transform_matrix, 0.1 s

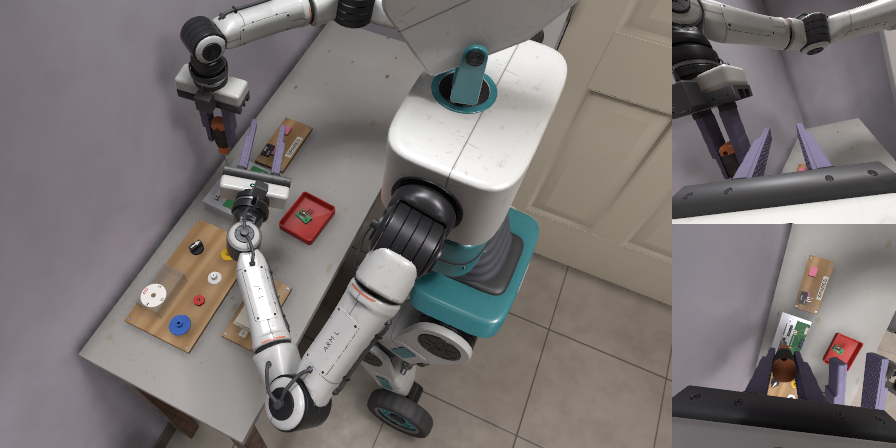R 525 81 984, 6 0 -100, -98 -17 -6, 32. L 430 45 1019, 37 -93 5, -91 -37 -20, 47. Base. Camera -59 656 1887, 25 -47 -85, -88 -47 -1
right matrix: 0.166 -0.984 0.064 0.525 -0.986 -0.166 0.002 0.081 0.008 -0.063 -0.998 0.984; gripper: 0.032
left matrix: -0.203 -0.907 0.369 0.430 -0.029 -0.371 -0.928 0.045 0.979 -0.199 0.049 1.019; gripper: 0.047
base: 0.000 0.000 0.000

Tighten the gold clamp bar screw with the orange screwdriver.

right matrix: -0.043 -0.997 0.067 0.525 -0.999 0.043 0.000 0.081 -0.003 -0.067 -0.998 0.984; gripper: 0.000
left matrix: -0.201 -0.907 0.369 0.431 -0.029 -0.372 -0.928 0.045 0.979 -0.197 0.049 1.018
